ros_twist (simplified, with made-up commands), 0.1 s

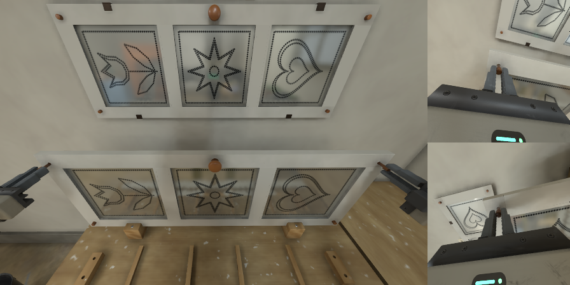R 425 -492 1105, 100 1 0, 0 0 -100, 12. L 420 484 1104, 100 1 0, 1 -100 -1, 12. Base. Head 0 32. Camera 130 0 1379, 85 0 -52, 0 -100 0

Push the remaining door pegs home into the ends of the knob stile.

right_twist: {linear: {x: 0.039, y: -0.001, z: 0.000}, angular: {x: 0.00, y: 0.00, z: 0.00}}
right_gripper: {position: 0.000}
left_twist: {linear: {x: 0.037, y: 0.000, z: 0.002}, angular: {x: 0.00, y: 0.00, z: 0.00}}
left_gripper: {position: 0.000}
cmd_vel: {linear: {x: 0.000, y: 0.000}, angular: {z: 0.00}}
head: {pan: 0.00, tilt: 0.00}
